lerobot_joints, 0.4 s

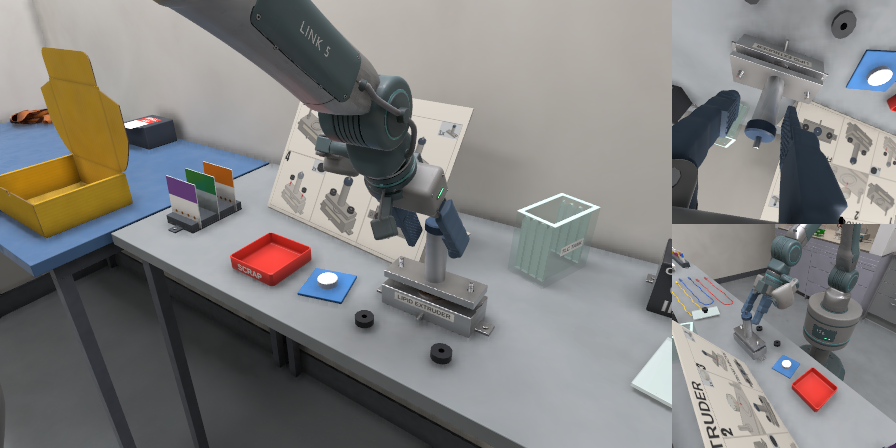R joints 21 13 114 -1 21 0, 581 -208 138, 49 -19 -85, 35 94 0, 54. Torso joints 32. Camera -7 -267 473, 84 26 -47, 28 -96 -4
{"j1.pos": 20.6, "j2.pos": 13.2, "j3.pos": 113.7, "j4.pos": -0.6, "j5.pos": 20.9, "j6.pos": 0.5, "grip.pos": 60, "t1.pos": 31.5}

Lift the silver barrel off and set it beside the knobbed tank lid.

{"j1.pos": 21.3, "j2.pos": 18.1, "j3.pos": 112.5, "j4.pos": 0.5, "j5.pos": 17.1, "j6.pos": -1.2, "grip.pos": 46, "t1.pos": 31.5}
